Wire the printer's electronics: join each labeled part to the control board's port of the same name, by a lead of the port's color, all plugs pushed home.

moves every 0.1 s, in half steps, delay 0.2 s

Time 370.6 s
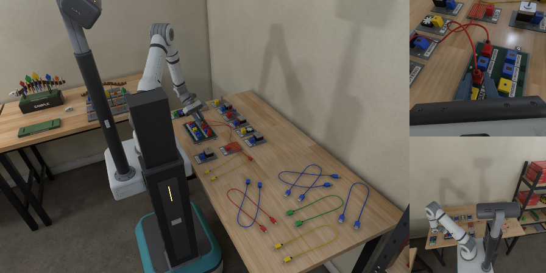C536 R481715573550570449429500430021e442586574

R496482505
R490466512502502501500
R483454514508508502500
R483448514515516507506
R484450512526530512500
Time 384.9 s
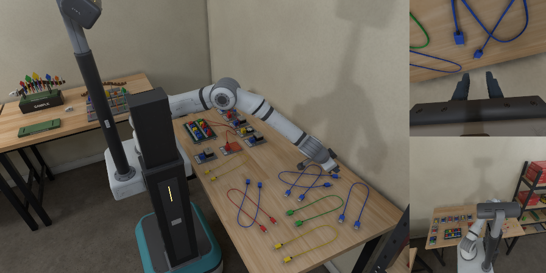C536 R621705460563574525475489596031e509615472

R488512490499502496500
R477528480498504493500
R464544468494508492500
R458550466490512493500
R463552470487512494500
R477548478489508497500
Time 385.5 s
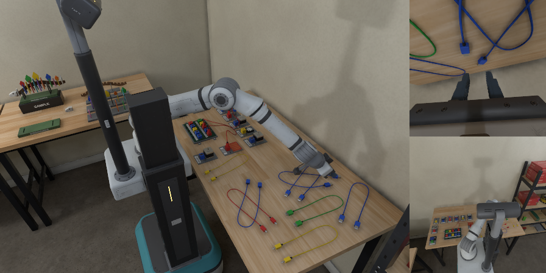C536 R616712455567571520478493597031e507613470

R491540489492504500500
R499528496
R502512501
hold
hold
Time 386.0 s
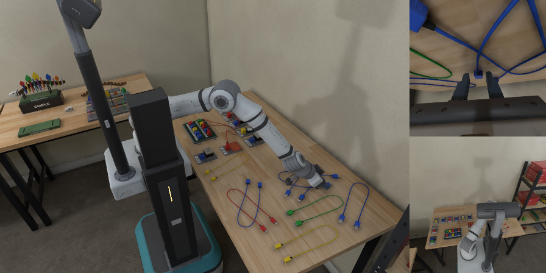C536 R612722451569571512483500599031e508616469

R499500502500500500469
hold
hold
hold
hold
hold
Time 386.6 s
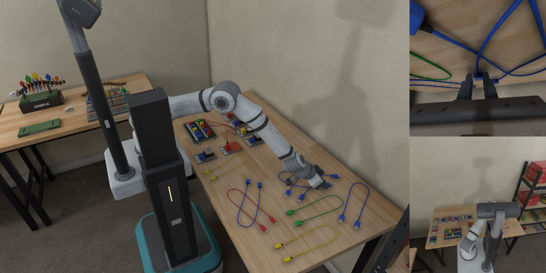C536 R612722452569571512483500599016e508616469

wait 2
R500480500
R500456500496500499500
R498428499491500495500
R498410499483500493500
R493386502477500493500
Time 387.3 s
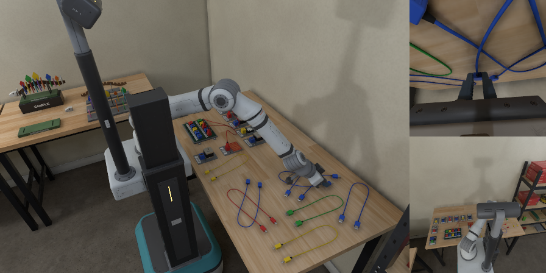C536 R612716452570571510483502599016e506611470

R486370504473500494500
R481360507473500492500
R481360509473500492500
R481360507471500491500
R483360507469502491500
